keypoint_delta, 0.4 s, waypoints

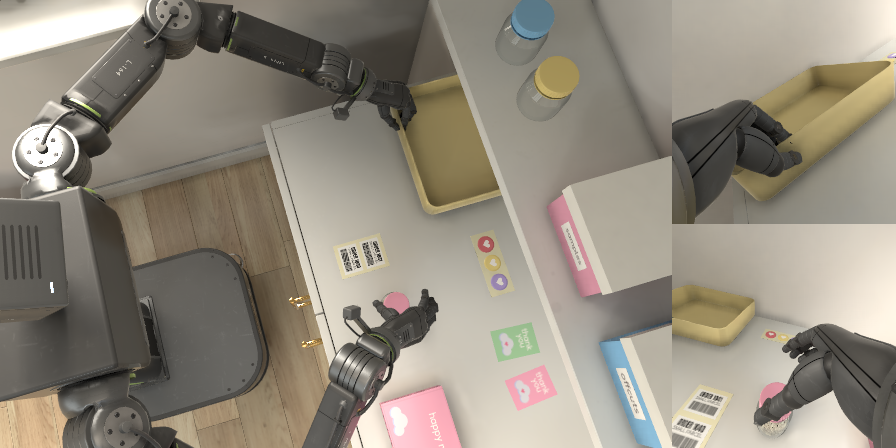R 120 1081 108, -4 84 54, 98 -6 17, 76, tips 13 -5 105, 17 83 106, 3 83 105, -11 84 102, -23 83 88. L 139 1162 478, 30 90 -30, -95 30 -7, 0, tips 17 -29 105, 22 -41 105, 3 -41 103, -10 -39 103, -23 -41 92. Camera 1203, 0 97 22, 100 0 0

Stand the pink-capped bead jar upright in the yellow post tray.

R497504480493498500503502499t500500500i500500500m500500500r500500500l500500500 L500500500496501499505498500t494479492i494511495m500500500r500499500l500500500
